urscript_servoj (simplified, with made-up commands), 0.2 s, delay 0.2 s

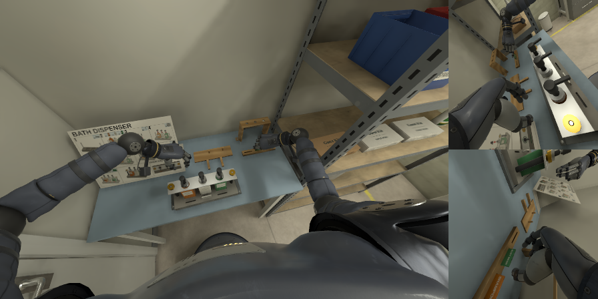R joints 12 25 6 76 69 -71 -120, 554 -328 63, 58 0 -82, 0 100 0, 33, tips 15 14 124, 15 80 125, 6 43 74, -10 41 66, -22 39 59. L joints 54 44 -74 102 83 -52 -32, 472 95 158, 0 0 -100, -18 98 0, 34, tips 15 -22 125, 23 -71 126, 6 -71 125, -10 -40 66, -22 -39 60. Torso joints 889. Base. Camera 121 -17 729, 56 -13 -82, -23 -97 0
right: servoj([0.2043, 0.4348, 0.1037, 1.3341, 1.2004, -1.2476, -2.0974])
right: rq_move(168)
right: set_thumb([0.015, 0.014, 0.124])
right: set_index([0.015, 0.080, 0.125])
right: set_middle([0.006, 0.043, 0.074])
right: set_ring([-0.010, 0.041, 0.066])
right: set_little([-0.022, 0.039, 0.059])
left: servoj([0.9424, 0.7757, -1.2883, 1.7729, 1.4427, -0.9161, -0.5670])
left: rq_move(166)
left: set_thumb([0.015, -0.022, 0.125])
left: set_index([0.023, -0.071, 0.126])
left: set_middle([0.006, -0.071, 0.125])
left: set_ring([-0.010, -0.040, 0.066])
left: set_little([-0.022, -0.039, 0.060])
set_torso([0.889])
set_base([0.000, 0.000, 0.0000])

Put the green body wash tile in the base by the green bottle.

right: servoj([0.2127, 0.4323, 0.1028, 1.3173, 1.1973, -1.2408, -2.0997])
right: rq_move(167)
right: set_thumb([0.014, 0.014, 0.124])
right: set_ring([-0.010, 0.040, 0.065])
right: set_little([-0.021, 0.039, 0.059])
left: servoj([0.9426, 0.7741, -1.2883, 1.7701, 1.4444, -0.9170, -0.5685])
left: set_thumb([0.014, -0.022, 0.125])
left: set_index([0.023, -0.072, 0.126])
left: set_middle([0.006, -0.070, 0.126])
left: set_ring([-0.010, -0.040, 0.065])
left: set_little([-0.021, -0.039, 0.060])
set_base([0.000, 0.000, -0.0001])
